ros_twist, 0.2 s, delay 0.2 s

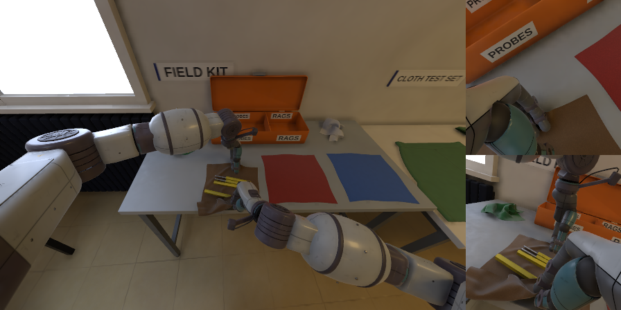R 519 -11 863, 19 31 -93, 98 1 20, 0, tips 20 48 154, 31 64 155, 6 63 154. L 706 -16 848, -48 -7 -88, -88 0 48, 21, tips 21 -38 154, 30 -79 155, 6 -79 154. Base. Head 0 45. Camera 196 0 1446, 71 0 -71, 0 -100 0

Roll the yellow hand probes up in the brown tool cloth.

right_twist: {linear: {x: 0.024, y: -0.006, z: 0.002}, angular: {x: 0.13, y: 0.00, z: 0.04}}
right_gripper: {position: 0.000}
right_thumb: {thumb_x: 0.000, thumb_y: 0.000, thumb_z: 0.000}
right_index: {index_x: 0.000, index_y: 0.000, index_z: 0.000}
right_middle: {middle_x: 0.000, middle_y: 0.000, middle_z: 0.000}
left_twist: {linear: {x: 0.014, y: -0.001, z: 0.000}, angular: {x: 0.00, y: 0.00, z: 0.00}}
left_gripper: {position: 0.023}
left_thumb: {thumb_x: 0.000, thumb_y: 0.000, thumb_z: 0.000}
left_index: {index_x: 0.000, index_y: 0.000, index_z: 0.000}
left_middle: {middle_x: 0.000, middle_y: 0.000, middle_z: 0.000}
cmd_vel: {linear: {x: 0.000, y: 0.000}, angular: {z: 0.00}}
head: {pan: 0.00, tilt: 0.00}
